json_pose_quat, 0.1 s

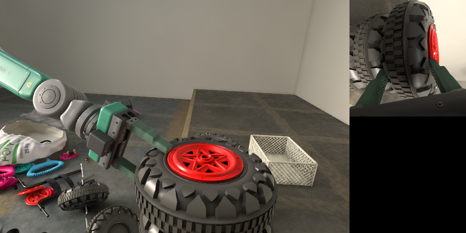R 508 -364 409, 89 -26 -37, 36 -11 93, 72. Camera 578 -698 610, -11 94 -32, 99 13 3
{"arm": {"position": [0.508, -0.364, 0.409], "rotation": [0.446, 0.664, 0.497, 0.337], "gripper": 0.072}}

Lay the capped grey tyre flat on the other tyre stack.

{"arm": {"position": [0.508, -0.364, 0.401], "rotation": [0.448, 0.663, 0.496, 0.338], "gripper": 0.063}}
